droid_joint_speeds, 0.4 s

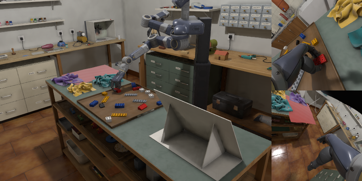R joints 16 112 76 101 -79 -116 -110, 303 -500 310, 0 0 -100, 100 0 0, 96, tips 15 -12 123, 21 106 124, 4 106 125, -13 107 122, -28 104 102. L joints -46 83 112 84 -97 -32 19, 562 249 27, 0 0 -100, -64 -77 0, 30, tips 15 -23 125, 24 -67 126, 6 -68 125, -10 -40 66, -21 -39 60. Torso joints 614. Base. Camera 171 1853 707, 14 -91 -39, -99 -13 -5

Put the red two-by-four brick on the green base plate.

[0.00, 0.00, 0.00, 0.00, 0.00, 0.00, 0.00, 0.00, 0.000, 0.000, 0.000, 0.000, 0.000, 0.000, 0.000, 0.000, 0.000, 0.000, 0.000, 0.000, 0.000, 0.000, 0.000, -0.04, 0.10, -0.06, 0.12, 0.01, -0.05, -0.09, 0.88, 0.005, -0.057, -0.021, -0.004, 0.029, -0.009, -0.003, 0.029, -0.012, 0.000, 0.000, -0.011, 0.003, -0.002, -0.010, 0.000, 0.000, 0.000, 0.000]
